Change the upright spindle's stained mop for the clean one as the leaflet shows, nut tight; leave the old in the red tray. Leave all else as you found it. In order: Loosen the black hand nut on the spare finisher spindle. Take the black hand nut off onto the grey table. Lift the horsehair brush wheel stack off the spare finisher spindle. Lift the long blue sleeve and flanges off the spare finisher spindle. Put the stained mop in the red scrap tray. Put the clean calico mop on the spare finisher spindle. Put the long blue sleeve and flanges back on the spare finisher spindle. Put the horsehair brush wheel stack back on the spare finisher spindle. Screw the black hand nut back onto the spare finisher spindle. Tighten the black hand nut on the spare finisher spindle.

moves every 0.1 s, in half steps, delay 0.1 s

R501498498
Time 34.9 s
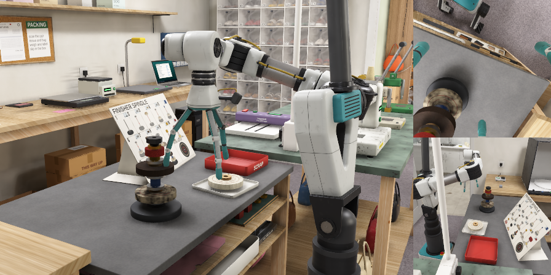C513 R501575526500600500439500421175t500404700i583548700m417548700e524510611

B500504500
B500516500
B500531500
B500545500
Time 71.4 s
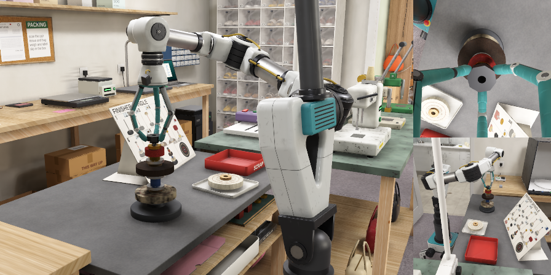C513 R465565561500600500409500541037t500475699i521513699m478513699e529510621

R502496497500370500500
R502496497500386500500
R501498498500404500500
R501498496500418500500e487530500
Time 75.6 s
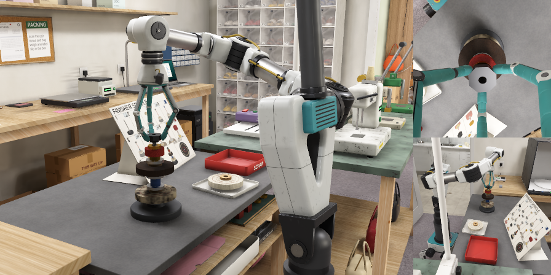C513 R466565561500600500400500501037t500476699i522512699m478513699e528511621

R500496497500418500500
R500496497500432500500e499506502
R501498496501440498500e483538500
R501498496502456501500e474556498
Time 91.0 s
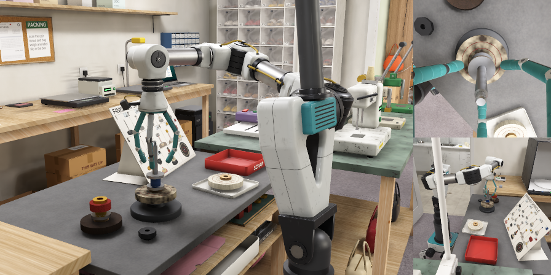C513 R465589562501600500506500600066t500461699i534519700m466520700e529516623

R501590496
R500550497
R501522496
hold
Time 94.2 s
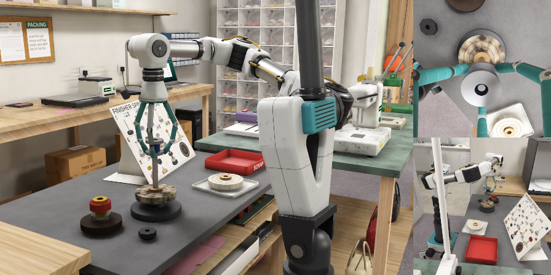C513 R466570562500600500506500600045t500471698i526514699m475515699e531507621

R500426470i476487492m521486493
R498466442
R498506409
R497532383
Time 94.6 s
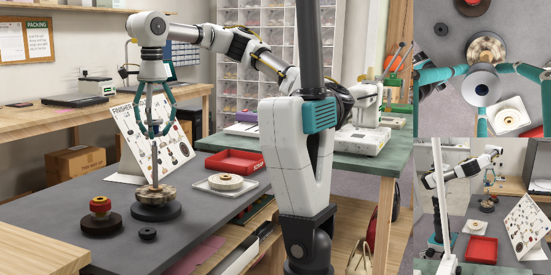C513 R465562554500600500506500600045t500471698i525515699m475515699e528502616

R497552366
R498564362
R497572369e433518433
R498574384e439524438
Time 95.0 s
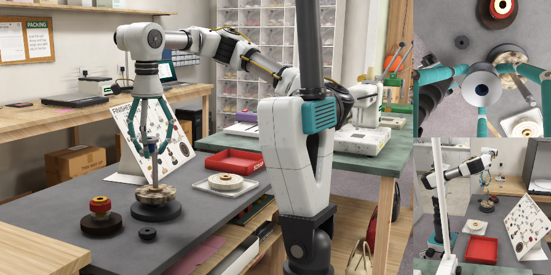C513 R465573532500600501506499600045t500471698i525515699m475514699e515504604

R500570416e456522455
R502558444
R501538471
hold
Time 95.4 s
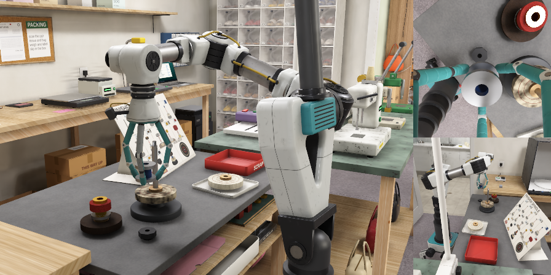C513 R464584520500600501506499600045t500471698i525515699m475514699e509507597

hold
Rt500517496i477485492m522486493
hold
hold
R501520498500498500500
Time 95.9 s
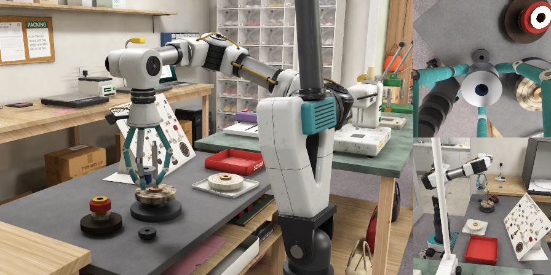C513 R464585520500600500506500600045t500471698i525515699m475514699e508507597

R501548498
R501584498
R500608497
R501618496
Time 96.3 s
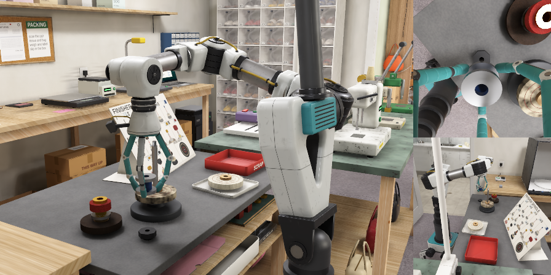C513 R464594520500600500506500600045t500471698i525514699m475514699e506514597

R502612497
R502590497
R501564498
R500534497
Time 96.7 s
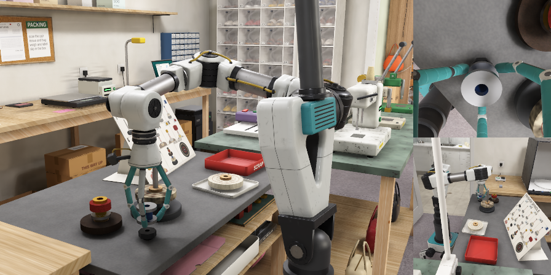C513 R464613520500600500506500600045t500471698i525514699m475514699e504523597

R501514498
hold
hold
hold
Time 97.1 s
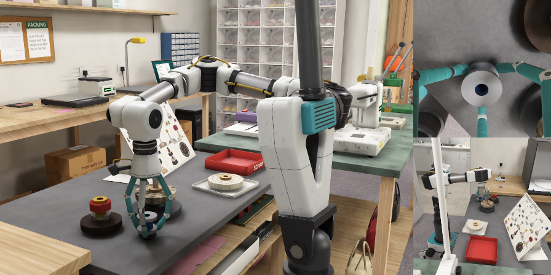C513 R464616520500600500505500600045t500471698i525514699m475514699e503524597

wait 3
R501500496
hold
hold
R501500498t500508498i488493497m511493497
Rt500499500i499500500m500499500
Ri501500500m499500500
Rt500499500i501501500m499501500
Rt500499500i501501500m498501500
Rt500498500i502501500m498501500
Rt500492500i506504500m494504500
Rt500492501m494503500
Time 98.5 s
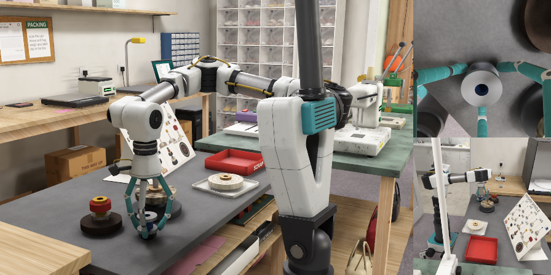C513 R465616520500600500505500600053t500467698i529516699m472516699e503524597

Rt500495501
hold
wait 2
R500470497t500505500i496498500m504498500
R500438497e509468502
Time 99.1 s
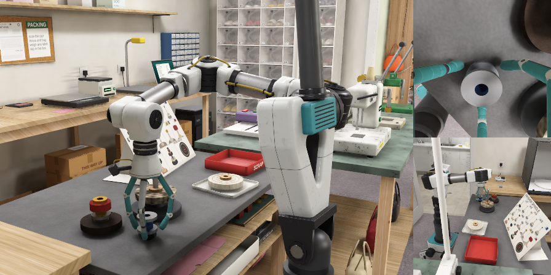C513 R465616520500600500505500600065t500461699i533520699m467519699e503524597

R500396497t500501500i499499500m501500500e516444502
R503368500t500506499i492495499m508496499e524432505
R501350508t500501500i499499500m501500500e528428509
R502344524t500507499i492495499m508495499e538430516
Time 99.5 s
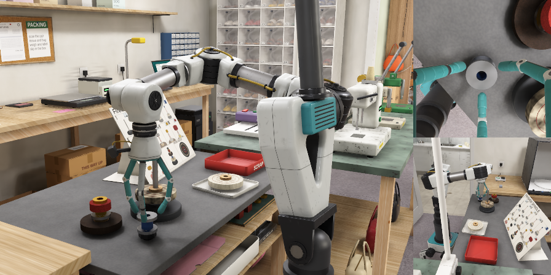C513 R464599520500600500505500600051t500467699i527516699m473516699e507513598

R501348546t500498501i503502501m497501501e549434528
R503358570
R504382600
R504408622t500499500
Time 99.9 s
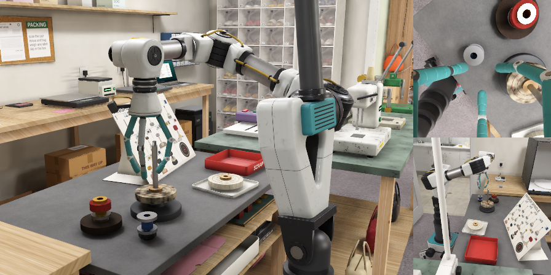C513 R465573529499600500506500600053t500467700i528517700m472516699e516502604

R505434638
R504454640
R503476617
R503494587
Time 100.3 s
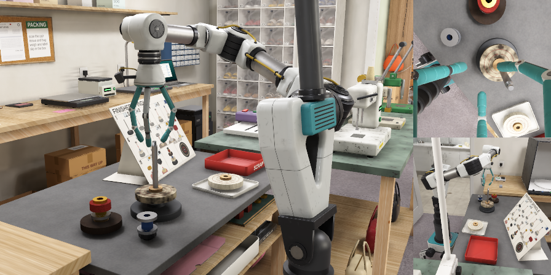C513 R465562553499600499505501600055t500466700i529517700m471516699e529503617

R502500548
hold
hold
R500500497
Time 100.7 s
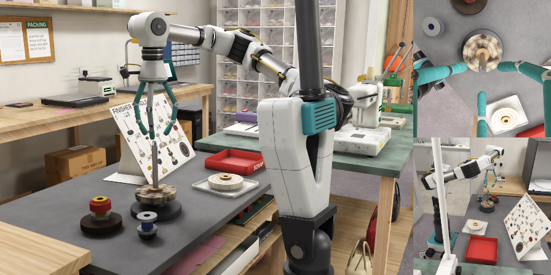C513 R466562562500600500505500600055t500466700i529517700m471516699e531504620

hold
hold
R500520497e502504504
R498542496
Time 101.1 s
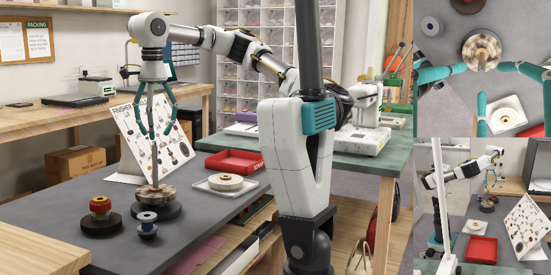C513 R465563562500600500505500600055t500466700i529517700m471516699e531504620

R500576497
R500600497
R501618498
R501626498
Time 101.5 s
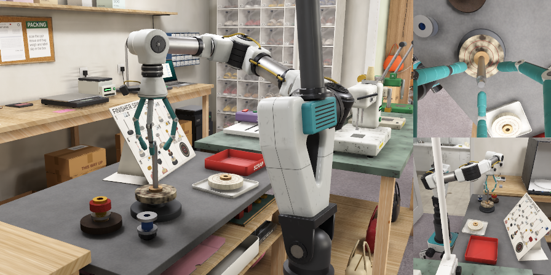C513 R465579562500600500505500600055t500466700i529517700m471516699e530511622

R501624496
R501612496e492554511
R501588496
R501564498
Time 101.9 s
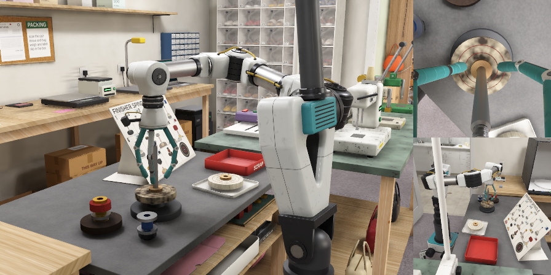C513 R465599562500600500505500600055t500466700i529517700m471516699e528520624

R501536498
hold
hold
Rm500501500
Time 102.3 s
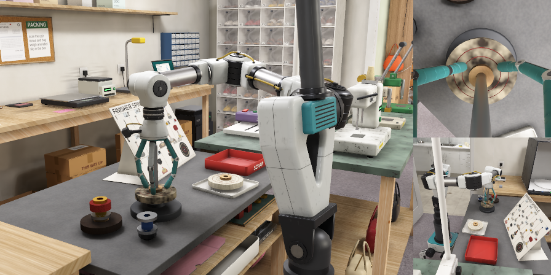C513 R465603562500600500505500600055t500466700i529517699m471517699e528522624

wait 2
Rt500506500i495497500m504498500
Rt500511500i490494500m509495500
Rt500512500m510494500
Rt500504499i496497499m504498499
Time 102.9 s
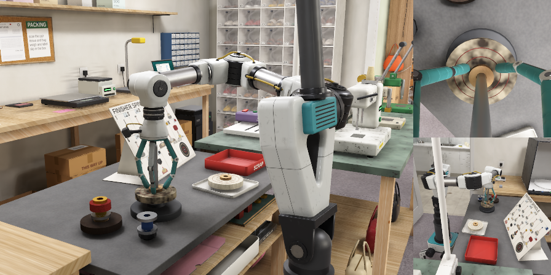C513 R465603562500600500505500600038t500474700i522513699m477513699e528522624

Rt500509497i491494497m510494497
Rt500515495i484490494m518489494
Rt500516495i482490494m519488494
hold
Rt500515496
